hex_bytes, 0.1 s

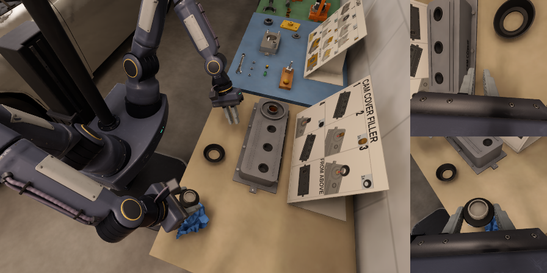R -47 592 189, 52 75 41, 62 -1 -78, 55. L 110 649 516, 33 83 -45, -81 50 32, 17. Base. Camera 739, 0 83 56, 100 0 0

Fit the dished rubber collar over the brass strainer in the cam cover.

80080080080080080095F8A188C7F67E284596BE04800800800
